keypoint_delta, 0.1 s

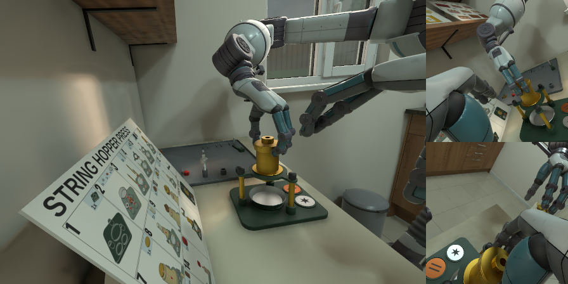R 128 163 470, 0 100 1, 47 1 -88, 61, tips 22 17 153, 34 98 154, 9 98 154. L 197 110 251, -27 90 35, 54 45 -71, 119, tips 21 14 152, 30 -130 154, 6 -130 154. Base. Camera 344, -2 30 95, 100 7 0

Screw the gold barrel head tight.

R502499502526501491468499503t501515498i499492499m500492498 L500500500t500500500i500500500m500500500 B500500500
